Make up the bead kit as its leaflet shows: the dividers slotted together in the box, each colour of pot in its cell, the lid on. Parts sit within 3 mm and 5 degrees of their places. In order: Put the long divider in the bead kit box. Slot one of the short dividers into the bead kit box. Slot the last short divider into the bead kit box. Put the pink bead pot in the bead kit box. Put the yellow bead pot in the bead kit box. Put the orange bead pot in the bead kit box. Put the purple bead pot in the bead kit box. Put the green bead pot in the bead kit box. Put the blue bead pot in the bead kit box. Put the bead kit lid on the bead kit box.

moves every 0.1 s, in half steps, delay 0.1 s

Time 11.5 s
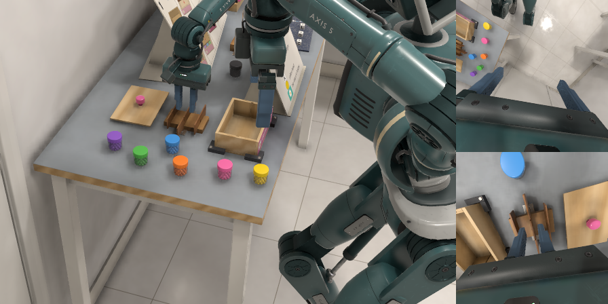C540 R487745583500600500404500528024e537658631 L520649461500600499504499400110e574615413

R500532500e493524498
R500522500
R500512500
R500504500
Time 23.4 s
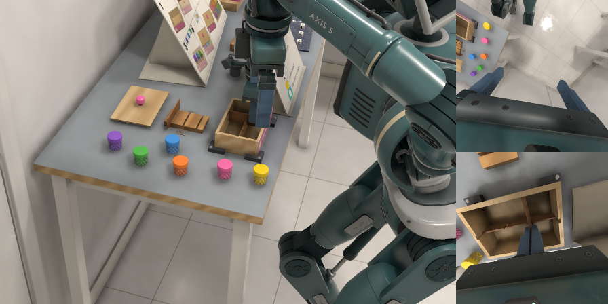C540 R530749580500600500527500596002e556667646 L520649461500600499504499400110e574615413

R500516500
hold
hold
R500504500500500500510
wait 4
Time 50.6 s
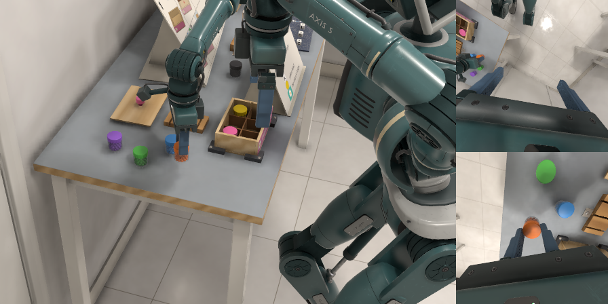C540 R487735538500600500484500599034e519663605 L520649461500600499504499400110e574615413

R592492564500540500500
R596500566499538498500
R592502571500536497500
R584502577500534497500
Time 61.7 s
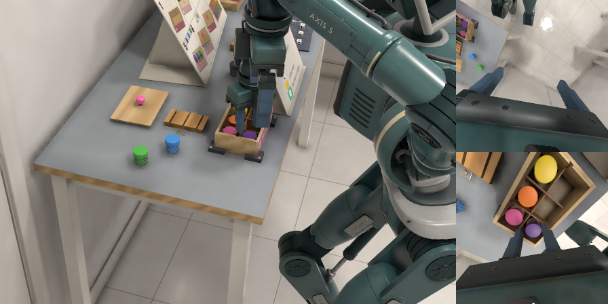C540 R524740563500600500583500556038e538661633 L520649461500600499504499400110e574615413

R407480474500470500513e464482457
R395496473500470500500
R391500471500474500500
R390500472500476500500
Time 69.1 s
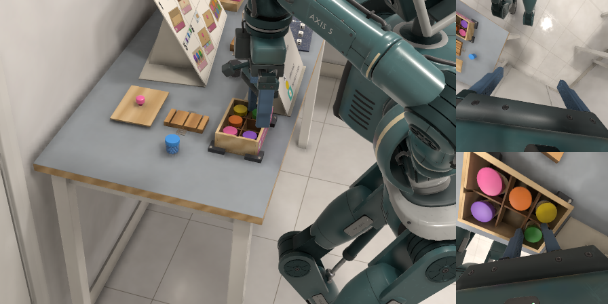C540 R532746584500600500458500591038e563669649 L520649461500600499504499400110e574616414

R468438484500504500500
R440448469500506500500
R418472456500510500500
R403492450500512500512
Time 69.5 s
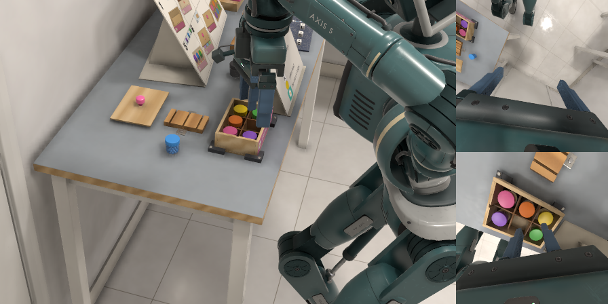C540 R523735580500600500461500592038e558665647 L520649461500600499504499400110e574616414

R399498447500512500500e409480438
R399500447500510500500e418484436
R399500447500510500500e425486429
R400504449498510501500
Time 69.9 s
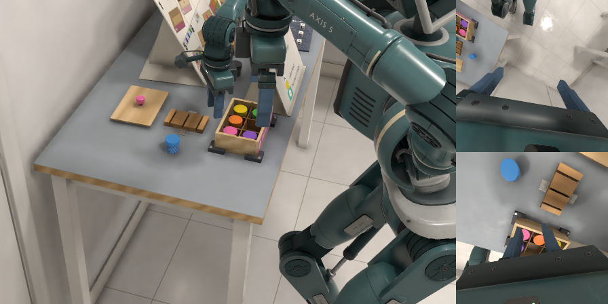C540 R503735569500600501469500595039e539661634 L520649461500600499504499400110e574615413

R400504449500510503500
R414510457500508503500
R436518467500506500500
R461518481
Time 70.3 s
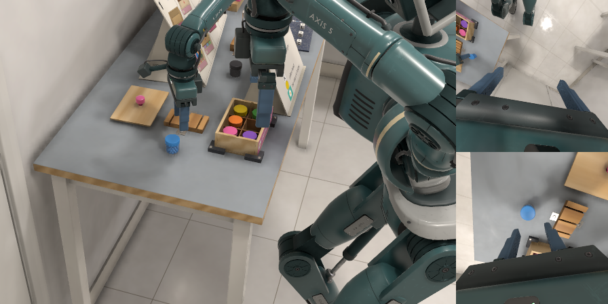C540 R484736559500600500475500597050e527661619 L520649461500600499504499400110e574615413

R482510493
R494504499500500503500
hold
hold
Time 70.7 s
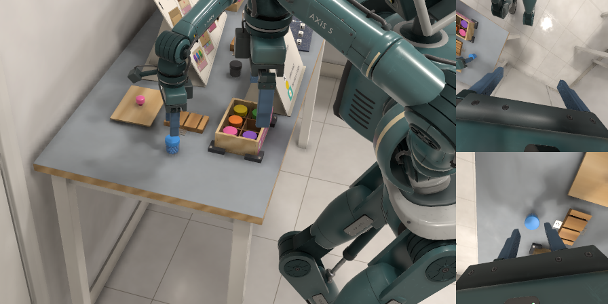C540 R480738557500600500476500597050e524663615 L520649461500600499504499400110e574615413

R501518502500500500497
R503536500500500500496
R503540500500500500497
R500534500
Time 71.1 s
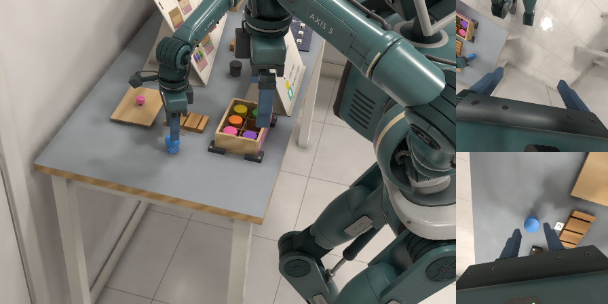C540 R480743557500600500476500597044e523665615 L520649461500600499504499400110e574615413

R500526500
R500520500
R500512500
hold
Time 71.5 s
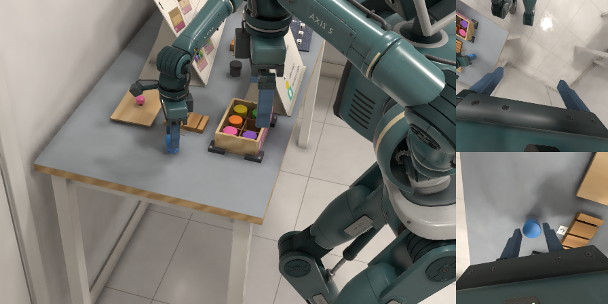C540 R480748557500600500476500597044e523668614 L520649461500600499504499400110e574615413

hold
R500500500500500500497
R500500500500500500496
hold
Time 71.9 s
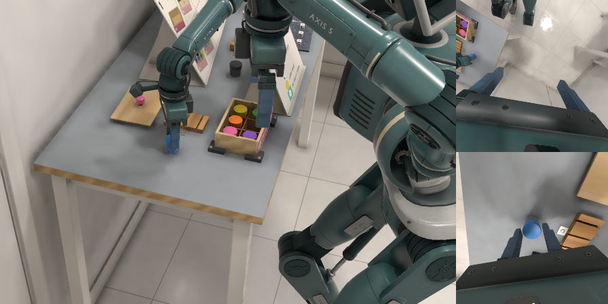C540 R480748557500600500476500597040e523668614 L520649461500600499504499400110e574615413

R500500500500500500497
hold
R500500500500500500497
hold
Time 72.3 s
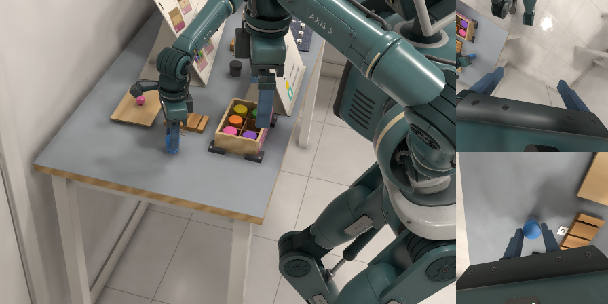C540 R480748557500600500476500597035e523668614 L520649461500600499504499400110e574615413

hold
R500500500500500500497
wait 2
R500480500
R500456500500502500500
R502426499500510500500
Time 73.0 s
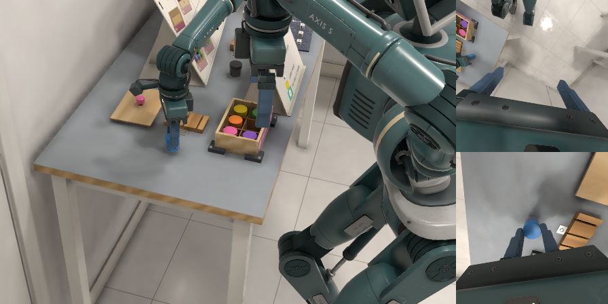C540 R480746557500600500476500597034e523667614 L520649461500600499504499400110e574615413

R511414502500518500500e513456515
R546430511500524500500e527456533
R584460520500528500500e538466549
R608486525499530498500
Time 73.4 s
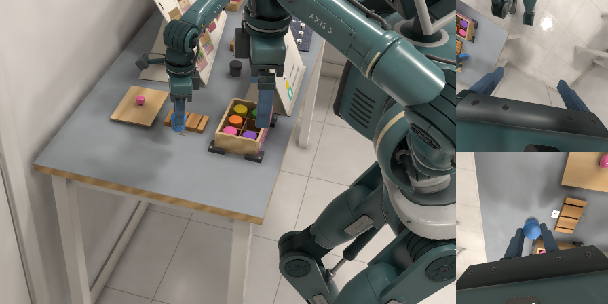C540 R486731558499600500490500599034e526659618 L520649461500600499504499400110e574615413

R612496524499528498500
R615502527499528498500
R614502530499530498500
R610506538500528497500
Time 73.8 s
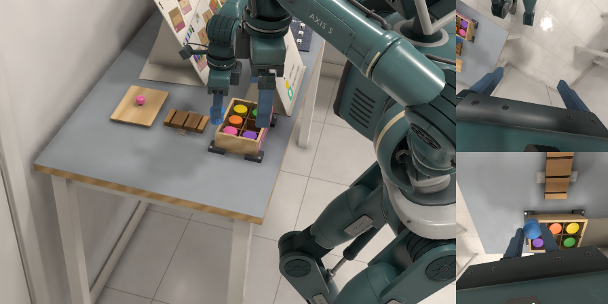C540 R510730564499600500510500599034e536657630 L520649461500600500504499400110e574615413

R601508543502524499500
R577518538500518500500e558514545
R554524530499512498500
R527518517500506497500
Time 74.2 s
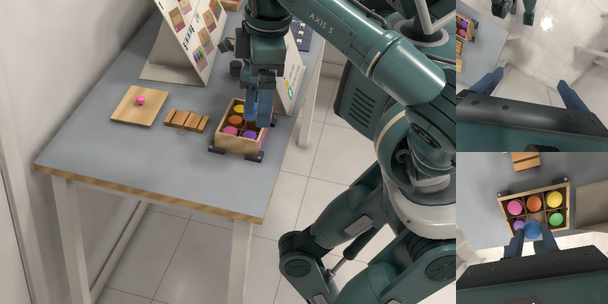C540 R528732572499600500526501597034e549660642 L520649461500600499504499400110e574615413

R510508507
hold
hold
R500518500
R500538500
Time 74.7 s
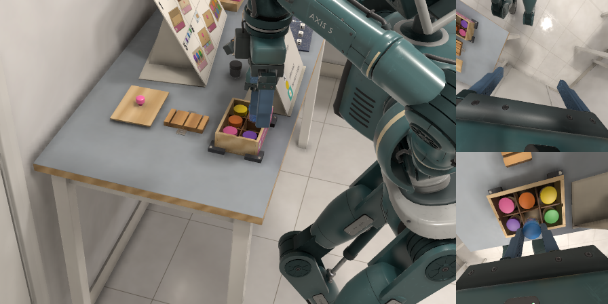C540 R531734574500600500528500596034e552662644 L520649461500600499504499400110e574615413

R500544500
R497540500
R500536500
R500532500
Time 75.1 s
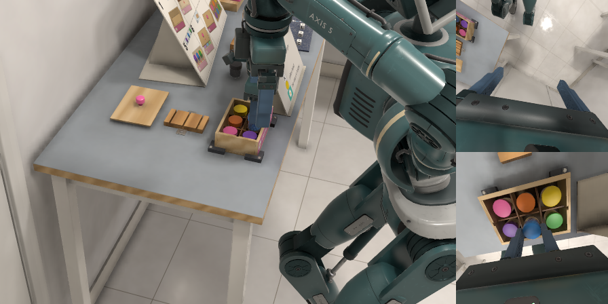C540 R530742574500600500528500596034e550665643 L520649461500600499504499400110e574615413

R500522500
R500514500
R500506500
hold
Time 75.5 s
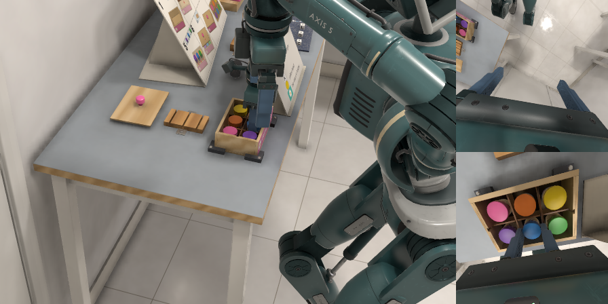C540 R531747574500600500528500596034e549667642 L520649461500600499504499400110e574615413

hold
R500502500500500500504
hold
hold
hold
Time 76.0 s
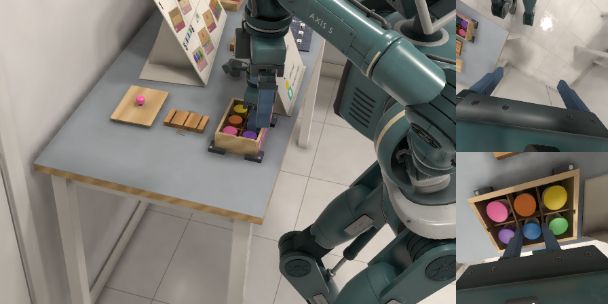C540 R531747573500600500528500596038e549667642 L520649461500600499504499400110e574615413

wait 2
R500482500
R497460502e511478504
R482436506500504500500
R462428513500508500500
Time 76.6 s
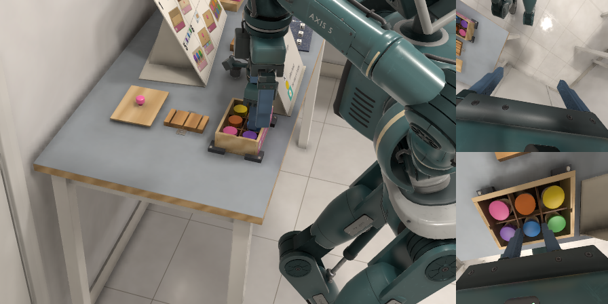C540 R530743574500600500528500596038e550665643 L520649461500600499504499400110e574615413

R433448524500512500500
R407476536500514500512
R395496540500514500500
R391500541500512500500e477492485
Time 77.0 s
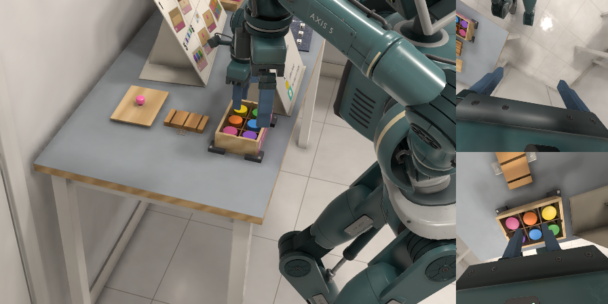C540 R518733578500600500535500594042e552661643 L520649461500600499504499400110e574615413

R392500539500510500500e470490480
R391498541501510502500
R394500541501512502500
R394500541501512502500
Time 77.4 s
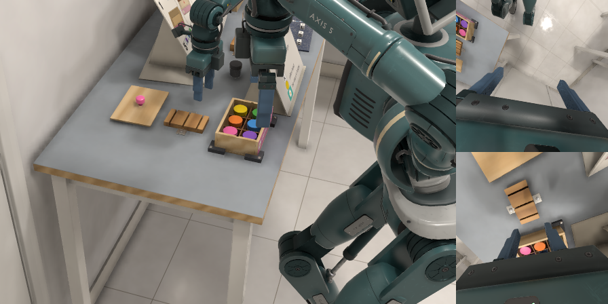C540 R495732586501600500543500590050e546660639 L520649461500600499504499400110e574615413

R394500541500512500500
R392502539501512502500
R397516539501512502500
R406530534501512502500
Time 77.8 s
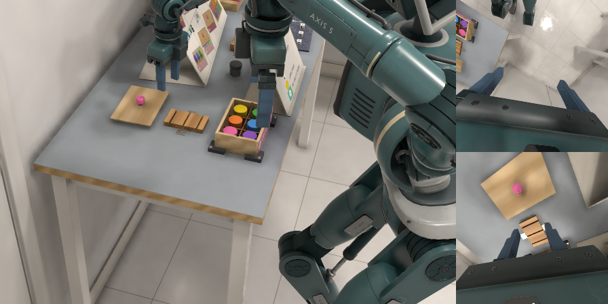C540 R473732595501600500550500586050e536662631 L520649461500600499504499400110e574615413

R430542527501508502500
R456544518501506502500
R479528508
hold
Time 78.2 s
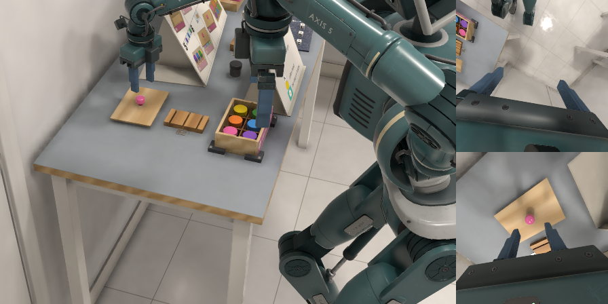C540 R458740600501600500556500583050e528667621 L520649461500600499504499400110e574615413

R499502498
hold
hold
hold
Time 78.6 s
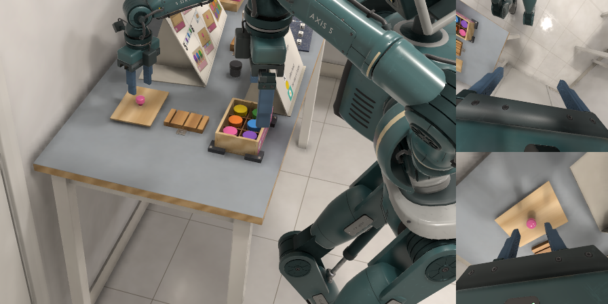C540 R457741600500600500556500583050e527668621 L520649461500600499504499400110e574615413

R502522499
R500542497e497512492
R500548497
R499540498
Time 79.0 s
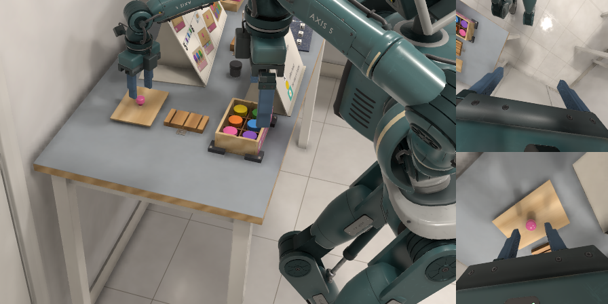C540 R457745600500600500556500583050e526670620 L520649461500600499504499400110e574615413

R500530500498500501500
R500522500
R500510500
hold
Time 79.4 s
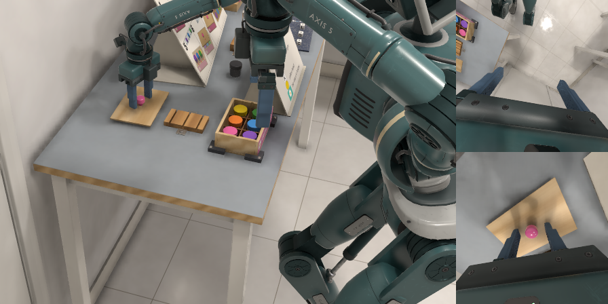C540 R457752600500600500556500583050e526673619 L520649461500600499504499400110e574615413

R500500500
R500500500500500500460
R500500500500500500460
R500500500500500500460
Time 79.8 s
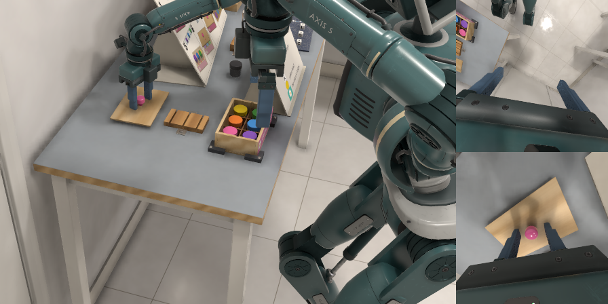C540 R457753600500600500556500583044e526673619 L520649461500600499504499400110e574615413

R500500500500500500460
hold
hold
hold
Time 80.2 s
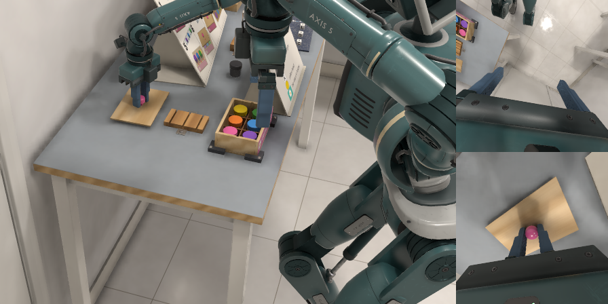C540 R457753600500600500556500583023e526673619 L520649461500600499504499400110e574615413

hold
R500480500
R500458500
R500428500
R505410496
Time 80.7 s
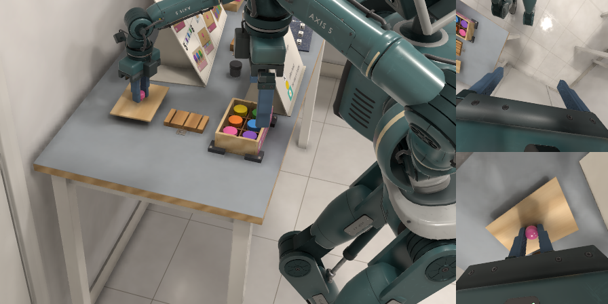C540 R457747600500600500556500583023e526671620 L520649461500600499504499400110e574615413

R524416475500502500500
R548440454
R567470436
R578490428499502498500
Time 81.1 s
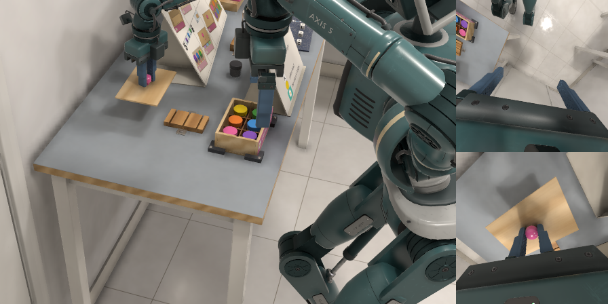C540 R463732594499600500557500582023e530663624 L520649461500600499504499400110e574615413

R585500420e516482515
R584502418
R584502418500502500500
R584502421
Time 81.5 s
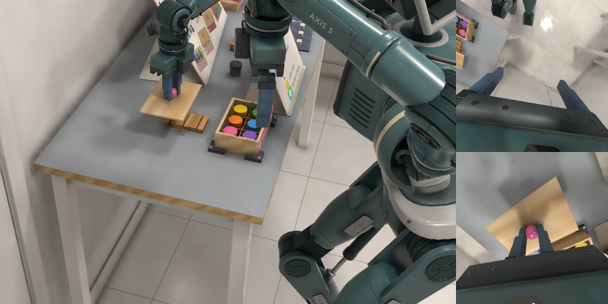C540 R481731578499600500558500582023e534659628 L520649461500600499504499400110e574615413

R585500420499502498500
R587500426
R596500444e499488496
R603502471e513488511
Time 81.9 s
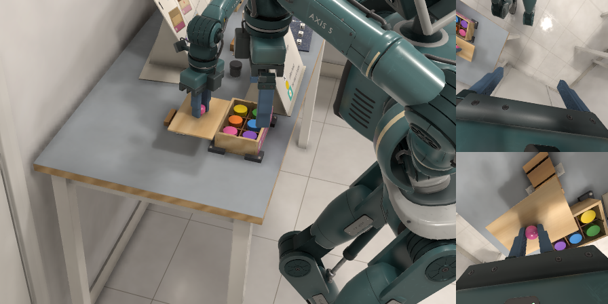C540 R499732562499600500559500581023e533657627 L520649461500600499504499400110e574615413

R605504505
R599506529
R578514535
R556522526
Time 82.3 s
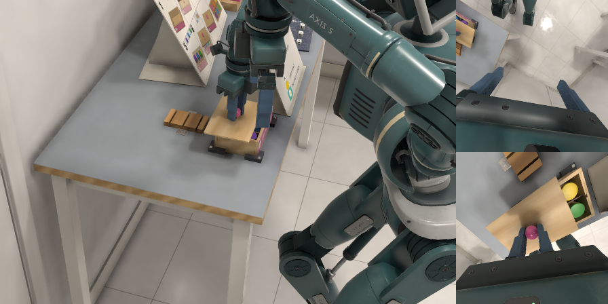C540 R520732564499600500559501581023e539656633 L520649461500600499504499400110e574615413

R529516513
R511506504
hold
hold
R499502523500502500500
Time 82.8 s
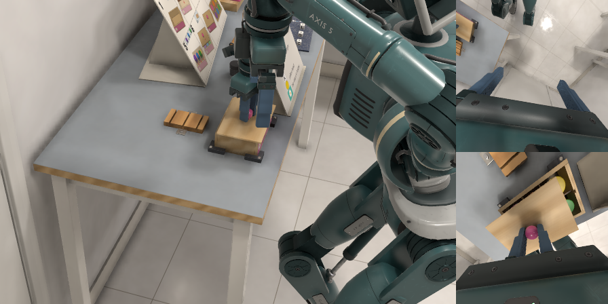C540 R525735566500600500559500581023e543659637 L520649461500600499504499400110e574615413

R498506544
R499510546
R499514533e527506517
R500514517
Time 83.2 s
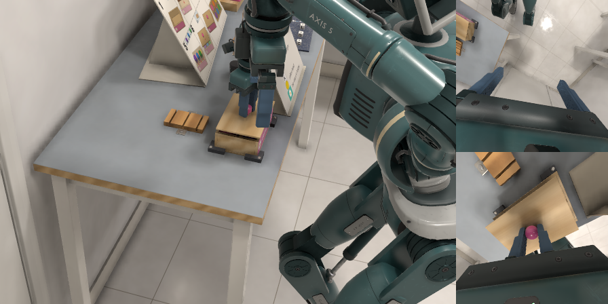C540 R525736573500600499560501580023e549661642 L520649461500600499504499400110e574615413

R498512507
R498516501
R500518500
R502512499
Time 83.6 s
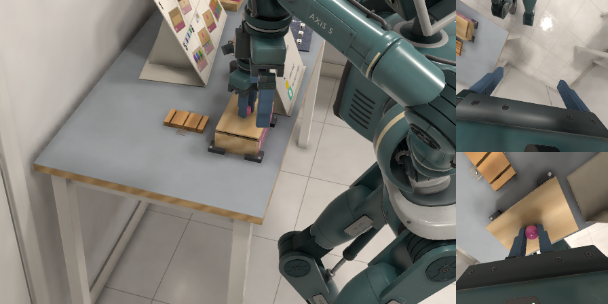C540 R525739575500600500560500580023e551662643 L520649461500600499504499400110e574615413

hold
hold
R500504500500500500518
hold
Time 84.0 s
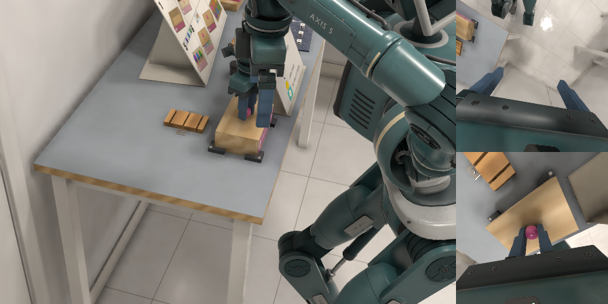C540 R525741575500600500560500580023e550662642 L520649461500600499504499400110e574615413

hold
hold
hold
hold
R500490500
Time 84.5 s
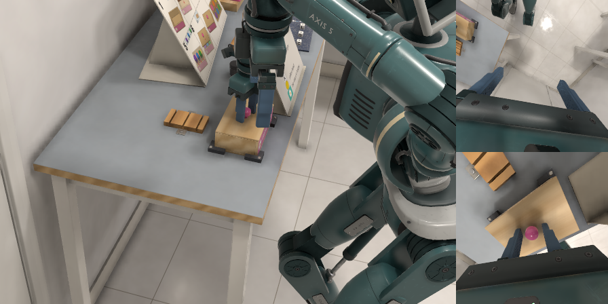C540 R525741575500600500560500580041e550662642 L520649461500600499504499400110e574615413

R500474500
R500460500
R500456500
R494446495
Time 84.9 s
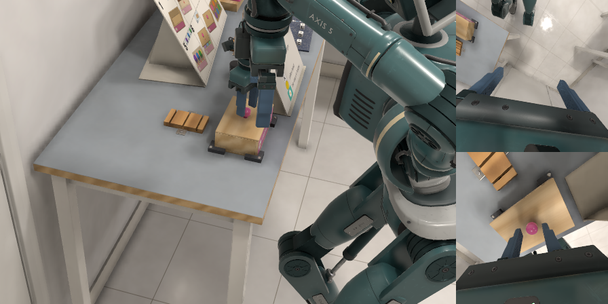C540 R525735575500600500560500580041e551661643 L520649461500600499504499400110e574615413

R481432487
R461426477e475458476
R441434464
R431446457500500500510
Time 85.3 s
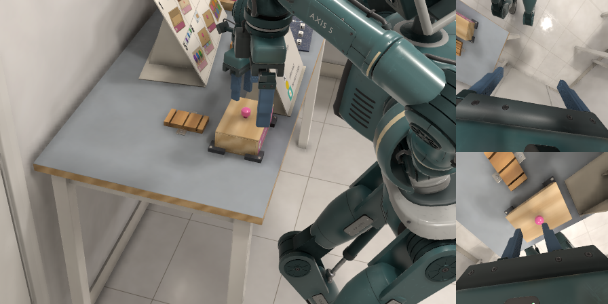C540 R519721572500600500560500580041e550655641 L520649461500600499504499400110e574615413

R427454452
R435462459
R452474468
R469484481
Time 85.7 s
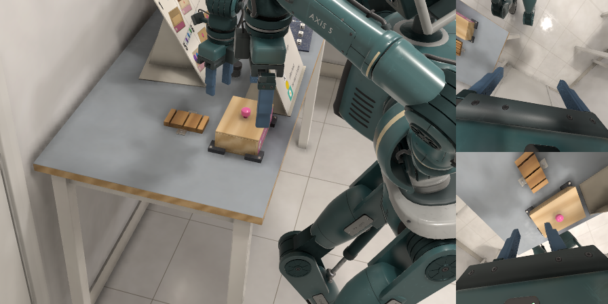C540 R505712563500600500560500580051e539649631 L520649461500600499504499400110e574615413

hold
hold
hold
hold
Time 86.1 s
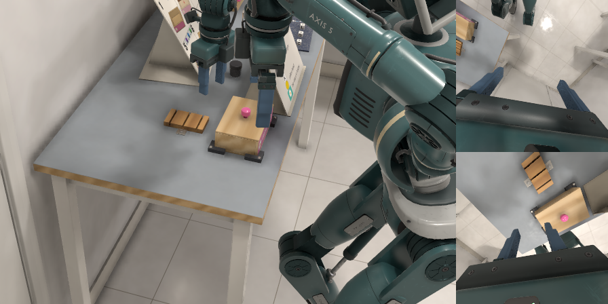C540 R502711561500600500560500580051e537648628 L520649461500600499504499400110e574615413

hold
hold
hold
hold
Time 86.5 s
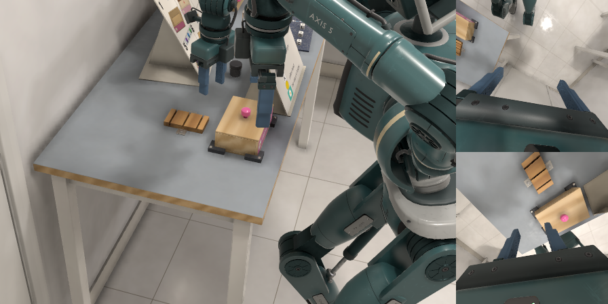C540 R502711561500600500560500580051e537648628 L520649461500600499504499400110e574615413

hold
hold
hold
hold
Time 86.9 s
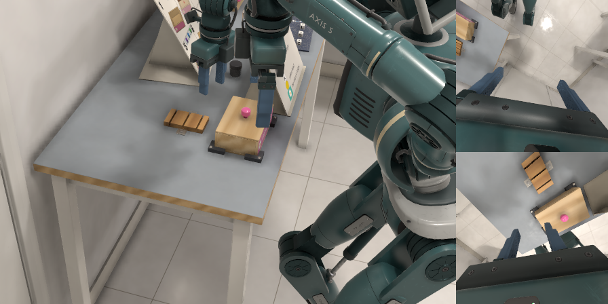C540 R503711561500600500560500580051e537648628 L520649461500600499504499400110e574615413

done
